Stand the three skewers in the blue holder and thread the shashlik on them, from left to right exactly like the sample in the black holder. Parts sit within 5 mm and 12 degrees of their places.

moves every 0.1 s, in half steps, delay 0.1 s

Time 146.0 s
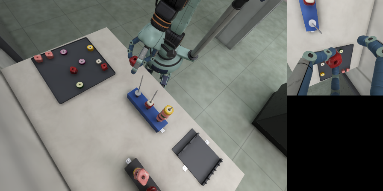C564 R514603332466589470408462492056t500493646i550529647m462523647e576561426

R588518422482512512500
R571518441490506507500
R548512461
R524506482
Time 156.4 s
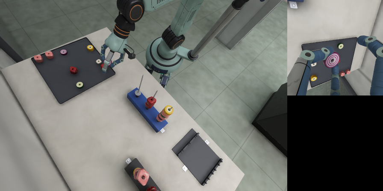C564 R483627347469590470408463485059t500488647i550529647m463522647e572562418

R585430433503502498500
R590432433499504498500
R593440438494506502500
R601458442485510510500
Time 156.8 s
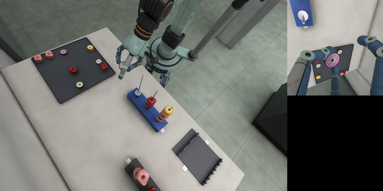C564 R503612333469591472408464486059t500488647i550529647m463522647e573562420

R605478449477514516500
R601496449479512512500
R590508447487506506500
R565512454494502502500
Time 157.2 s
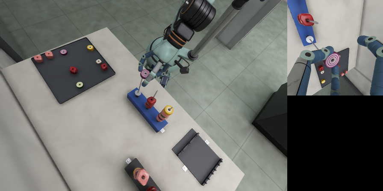C564 R525607321458583463411455500059t500488647i550529647m463522647e573561429

R545510467
R523506484
hold
hold
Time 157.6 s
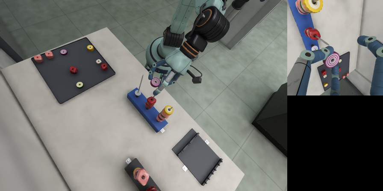C564 R533609315457582462411454501059t500488647i550529647m463522647e571561426

hold
hold
R508500480
R514504464
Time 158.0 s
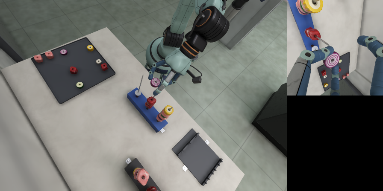C564 R533609315458582462411455501059t500488647i550529647m463522647e571561426

R514514467
R507522481
R503530493498500501500
R501542497
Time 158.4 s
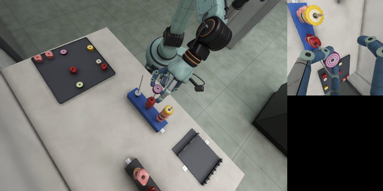C564 R536613309458582462411455501059t500488647i550529647m463522647e570562420

R500558500
R498574501
R498578501
R500572500
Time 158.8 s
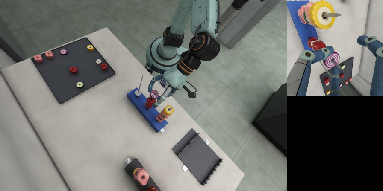C564 R536626309457582461411454501059t500488647i550529647m463522647e570562419

R500552500
R501536502
R501518502
hold
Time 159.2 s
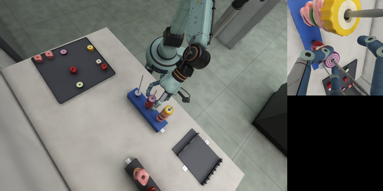C564 R536637309457582461411454501059t500488647i550529647m463522647e569562417

hold
hold
Rt500499500m490506501
hold
Rm490506500
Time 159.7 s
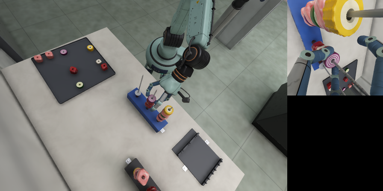C564 R536637309458582461411454501062t500488647i550529647m459524647e569563417

Rm491505499
Rt500501500m495503499
hold
Rm500499500
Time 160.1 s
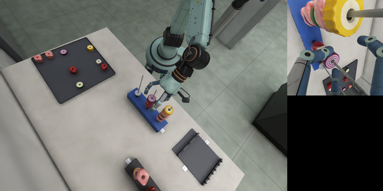C564 R536637309458582461411454501070t500488647i550529647m449530647e569563417

Rm501499500
hold
hold
R521494520
R545486542
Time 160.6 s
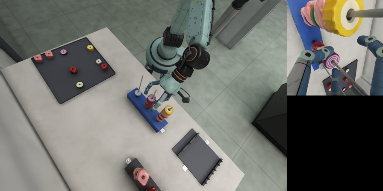C564 R536637309458582461411454501069t500488647i550529647m450529647e569563417

R568476565500502500500
R573476584500506500500
R533492600500524500500
R483510612502542499500
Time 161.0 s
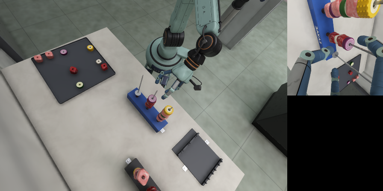C564 R549632325456581462411454505069t500488647i550529647m450529647e568561430

R445522609502552499500
R428528601503556501500
R419532598503560501500
R416532594503560501500
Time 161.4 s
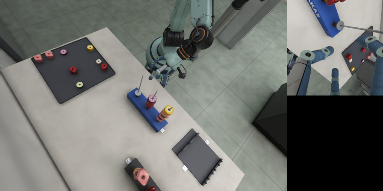C564 R537637348446582482419455537069t500488647i550529647m450529647e569561442

R414534587501558502500
R411534579501558502500
R406536565501558502500
R401538549501558502500
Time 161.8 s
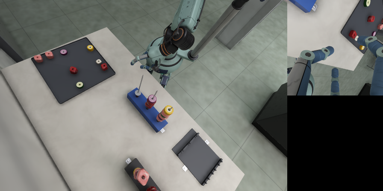C564 R518645366443582506441455567069t500488647i550529647m450529647e576560441

R397540533501558502500
R394542518500558500500
R386544502501558502500
R382544490501556502500
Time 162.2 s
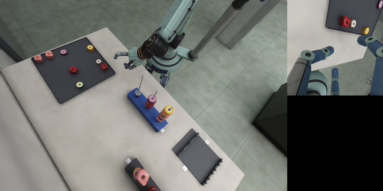C564 R496653373451582529474455585069t500488647i550529647m450529647e573561422

R384546481501554502500
R393542477501548502500
R416534479499536503500
R442524486499526503500
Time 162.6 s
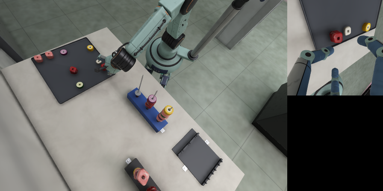C564 R473662369466582546507454588069t500488647i550529647m450529647e553572398

R469512494
hold
hold
R500500500500500500500
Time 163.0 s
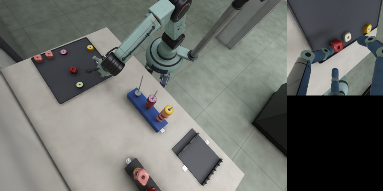C564 R468665368469582548515454588069t500488647i550529647m450529647e545577392

R500500500
hold
R498500504
R485508524
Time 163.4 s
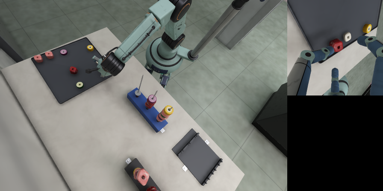C564 R468665368469582548515454588069t500488647i550529647m450529647e545577393

R472518545500502500500
R473534549
R479550541
R488548522
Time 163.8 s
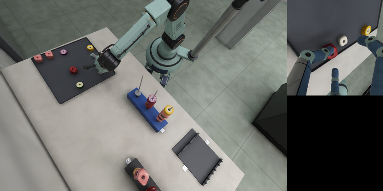C564 R463670377469582549516454587069t500488647i550529647m450529647e543577394

R496536508
R501520502
hold
R500502500
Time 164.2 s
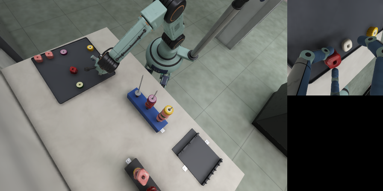C564 R462677379469582549516454587069t500488647i550529647m450529647e540579393

hold
hold
hold
Rt500504500m510494500
hold
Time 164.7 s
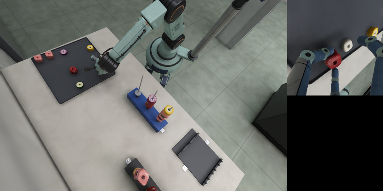C564 R462677379469582549516454587068t500489647i550529647m450529647e540579393

Rm510494500
Rt500501500m509495500
Rm509495500
Rt500501499m510495499
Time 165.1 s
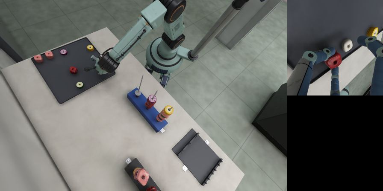C564 R462677378469582549516454587058t500491647i550529647m460523647e540579393

Rm510494499
Rt500503498
Rt500504497m509494498
Rt500505497
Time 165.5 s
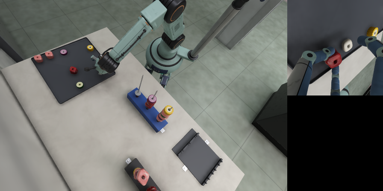C564 R462677378469582549516454587057t500491647i550529647m463522647e540579393

hold
hold
R502470499
R505440497500498500500
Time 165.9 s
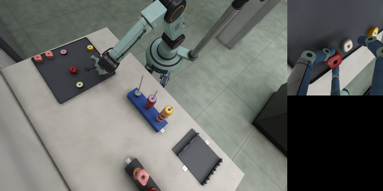C564 R462677379469582549516454587057t500491646i550529647m463523647e540579393

R527414487496486498500
R552404473493472493500
R576406459491460489500
R588414451491454487500
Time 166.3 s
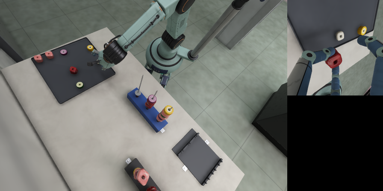C564 R470658374465584541502457590057t500491646i550529647m463523647e550572399

R595416448491450487500
R595418448488450486500
R595418448488450486500
R593418448488450486500
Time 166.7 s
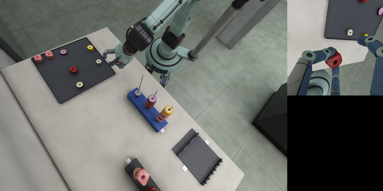C564 R490640363461590520465465587057t500491646i550529647m463523647e567564413

R594416447490448485500
R593418445490448485500
R588424441491446489500
R584430434491446497500
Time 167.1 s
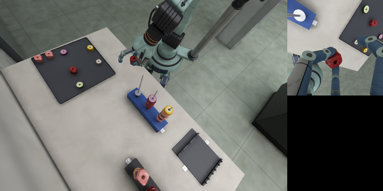C564 R510622351466594500432475569057t500491646i550529647m463523647e575561425

R574442427492446503500
R563454424494446509500
R550466421496448515500
R544474418494450521500
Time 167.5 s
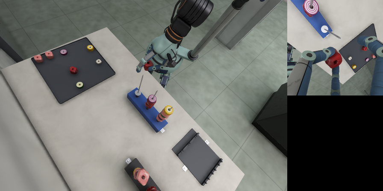C564 R525610335465592481411474538057t500491646i550529647m463523647e574561430

R533484423496454522500
R524492431497460524500
R515498447496470519500
R510500464496480515500
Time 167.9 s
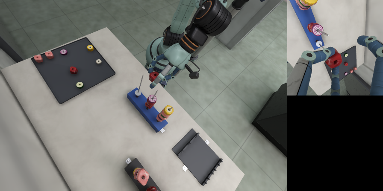C564 R532607319458585467409459509057t500491646i550529647m463523647e571561426

R505500482
hold
hold
hold
hold
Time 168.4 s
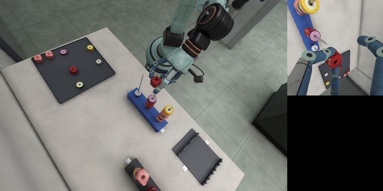C564 R533606315456582463411455505057t500491646i550529647m463523647e570561425

R500500500500498500500
R505502489
R515504468500500500500
R519514463
R512524475
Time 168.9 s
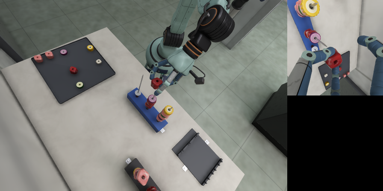C564 R534607313456582463411455504057t500491646i550529647m463523647e570562422

R504536492
R502550499
R500566500
R500580500
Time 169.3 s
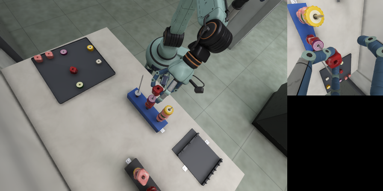C564 R536615309456582463411455504057t500491646i550529647m463523647e570562419

R498576501
R498556501
R500532500
R500512500
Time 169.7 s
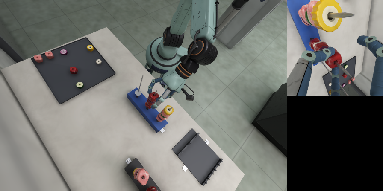C564 R536630309456582463411455504057t500491646i550529647m463523647e570562418

R500502500
hold
hold
Rt500494501m490506500
Rt500491502
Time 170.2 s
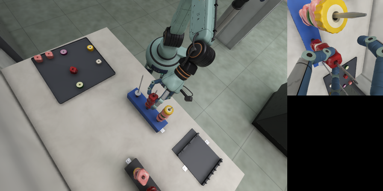C564 R536631309457582463411455504057t500491646i550529647m463523647e570562417

Rt500490502m490506500
Rt500498501m491505500
Rt500504500m495502500
Rt500506499
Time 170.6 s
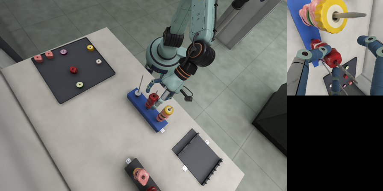C564 R536631309457582463411455504072t500482648i550529647m452529647e569562417

Rm500499500
Rm500499499
hold
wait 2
R519492518
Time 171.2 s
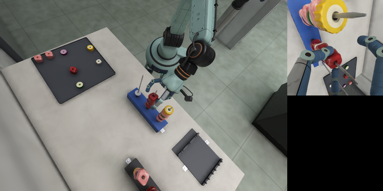C564 R536631309457582463411455504069t500488647i550529647m450529646e569562417

R541478535
R552442545
R543414546502500499500
R504414557506500494500
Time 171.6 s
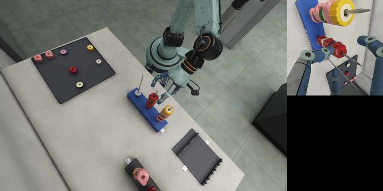C564 R543625315456582463411454504069t500488647i550529647m450529646e569561425

R457432569511498488500
R417466570515498483500
R393494567517498482500
R384510563517498482500
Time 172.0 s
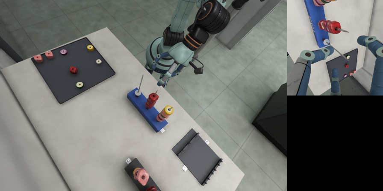C564 R536611329463587468408461500069t500488647i550529647m450529646e572560435

R381512563517498482500
R377518561516496484500
R379526557513494487500
R379540552509492492500
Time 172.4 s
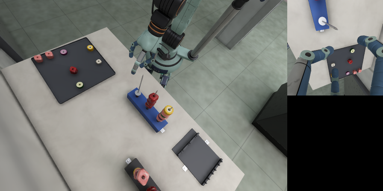C564 R511614343476595478404474494069t500488647i550529647m450529646e578561426

R380552547504488495500
R387566537498484501500
R391578527493480504500
R400590519487478509500
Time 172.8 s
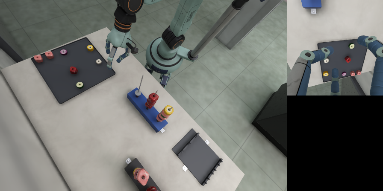C564 R485625353483596479403480485069t500488647i550529647m450529646e568563415

R404598511483476514500
R408604506479472516500
R413606503478472517500
R417602502479474516500
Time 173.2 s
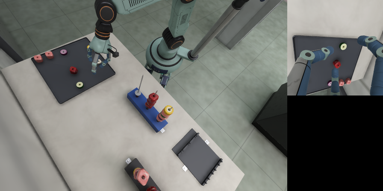C564 R464645356481591464409470470069t500488647i550529647m450529646e554567410

R426590501481478515500
R442570500483482511500
R461548499488488508500
R483528499
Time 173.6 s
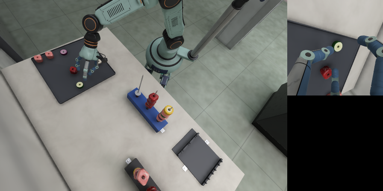C564 R448663356480584449419457461069t500488647i550529647m450529646e537574407

R496510498499498503500
hold
R502500499
R499502496
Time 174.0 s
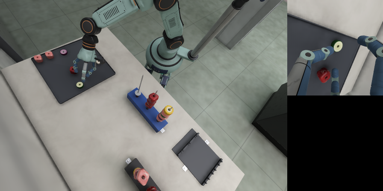C564 R446667356480582446421454460069t500488647i550529647m450529646e534576407

R491510472
R483520449
R479538447
R481550457
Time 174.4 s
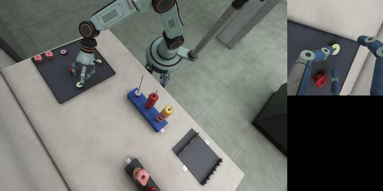C564 R444669350480582446421455460069t500488647i550529647m450529646e531578404

R489548476
R497536492
R500520500
hold
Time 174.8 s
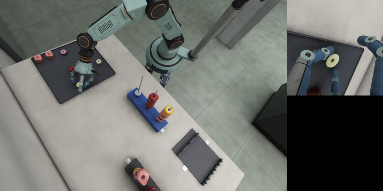C564 R441678344480582446421455460069t500488647i550529647m450529646e526584401

hold
Rt500499500
Rm508495500
Rt500504500m510494500
Rt500506500m510494500
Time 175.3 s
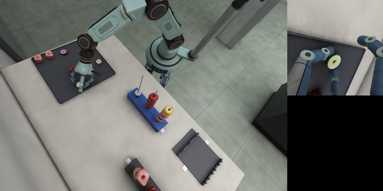C564 R441679344480582446421454460065t500489646i550529647m454527646e525584401

Rt500506500m508495500
Rt500501500m508496500
Rm508496500
Rt500498499
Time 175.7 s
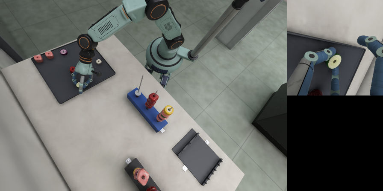C564 R441679344480582446421454460058t500493647i550529647m461523647e525584401

hold
Rt500500498
Rt500502498
Rt500503499
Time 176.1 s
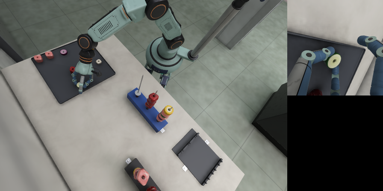C564 R441679344480582446421454460058t500490646i550529647m462523647e525584401

hold
hold
R500470500
R506438498
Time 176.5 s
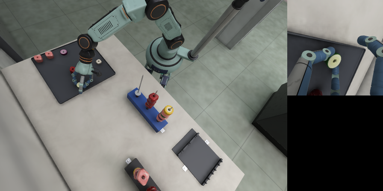C564 R441679344480582446421455460058t500491646i550529647m462523647e525584401

R529412490503504498500
R555400482508508497500
R579398474511510498500
R593404469511510498500
